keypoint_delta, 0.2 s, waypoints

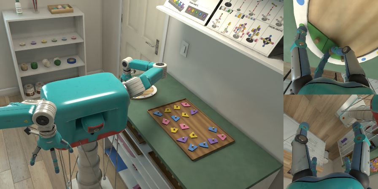R -278 772 650, 0 100 0, 87 0 49, 126, tips 0 -73 123, 72 0 123, 0 72 123, -72 0 123. L -30 1057 1614, -1 100 1, 100 1 7, 6, tips 0 10 122, 77 0 122, 0 -9 122, -75 0 122. Base. Camera 1094, 5 57 82, 100 -9 0

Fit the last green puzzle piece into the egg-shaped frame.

R500500500500500500500501499i500500500m500500500r500500500 L499501500494501500507501501t500489494i500500500m500516491r500500500 B500500499
